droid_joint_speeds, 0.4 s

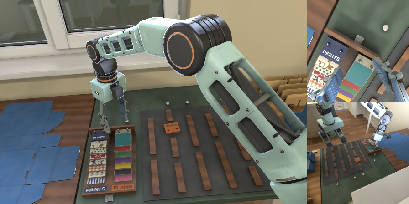R joints -14 52 6 63 -5 65 -5, 639 192 117, 0 1 -100, 42 -91 -1, 68. Torso joints 302. Camera -15 299 703, 73 -28 -62, -40 -91 -5

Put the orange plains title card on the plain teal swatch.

[0.36, -0.09, 0.29, 0.27, -0.27, -0.14, -1.49, 0.51, 0.000]
